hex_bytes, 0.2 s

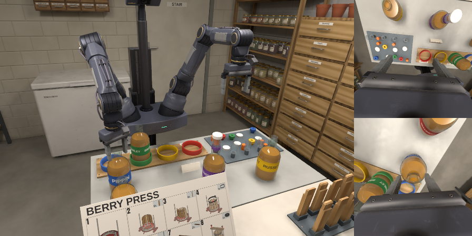R -235 518 731, 0 100 0, -67 0 -74, 63. L 266 308 934, 0 100 0, -94 0 -34, 110. Base. Camera 1447, 1 43 90, 100 -2 0

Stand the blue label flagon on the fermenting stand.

800800800800800800C9F800800800800800800000800800800
